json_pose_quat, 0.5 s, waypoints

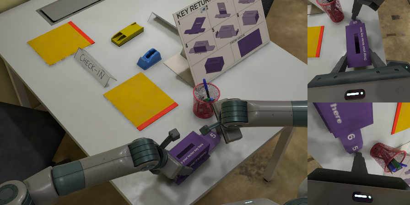R 535 -398 17, 39 -23 -89, 89 -15 43, 0. L 481 -197 38, 14 -56 -82, -97 -26 0, 72. Camera -63 219 1142, 55 -33 -77, -50 -86 1
{"right": {"position": [0.535, -0.398, 0.017], "rotation": [0.220, 0.755, 0.613, 0.080], "gripper": 0.000}, "left": {"position": [0.481, -0.197, 0.038], "rotation": [0.187, 0.755, -0.581, 0.239], "gripper": 0.072}}

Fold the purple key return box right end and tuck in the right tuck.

{"right": {"position": [0.529, -0.385, 0.019], "rotation": [0.216, 0.759, 0.609, 0.076]}, "left": {"position": [0.481, -0.197, 0.033], "gripper": 0.065}}
